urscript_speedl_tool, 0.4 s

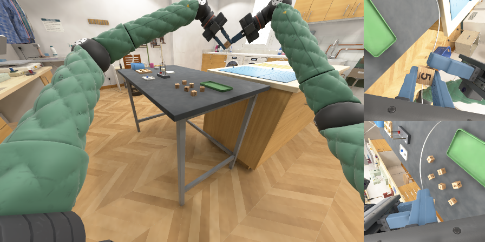R 245 -12 743, -75 59 32, 58 80 -13, 0. L 224 -8 719, 73 68 -8, 67 -73 -15, 24. Camera 1108, 0 53 85, 100 0 0

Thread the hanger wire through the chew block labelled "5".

speedl(in_tool([0.007, 0.021, 0.017, 0.00, 0.00, 0.00]), a=5) # right
rq_move(255) # right
speedl(in_tool([0.008, -0.018, 0.017, 0.00, 0.00, 0.00]), a=5) # left
rq_move(255) # left
